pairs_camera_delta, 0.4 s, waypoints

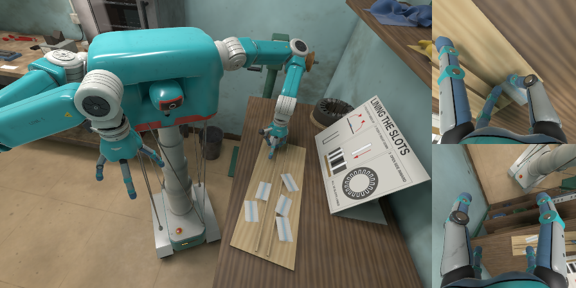R -210 64 521, -3 70 71, 95 -19 24, 126, tips 0 -73 123, 72 0 123, 0 72 123, -72 0 123. L 262 2 957, -3 71 70, -94 -26 23, 17, tips 0 16 123, 93 0 111, 0 -15 123, -95 0 109. Base. Camera 1605, 3 -71 -71

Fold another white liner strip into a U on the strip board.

R: position x=+0 y=+0 z=+0 thumb thumb_x=+0 thumb_y=+0 thumb_z=+0 index index_x=+0 index_y=+0 index_z=+0 middle middle_x=+0 middle_y=+0 middle_z=+0 ring ring_x=+0 ring_y=+0 ring_z=+0 | L: position x=+11 y=-29 z=+12 rotation rx=+2.3 ry=+0.4 rz=-0.4 grip=+1 thumb thumb_x=+0 thumb_y=+1 thumb_z=+0 index index_x=+2 index_y=+0 index_z=-2 middle middle_x=+0 middle_y=-1 middle_z=+0 ring ring_x=-2 ring_y=+0 ring_z=-1
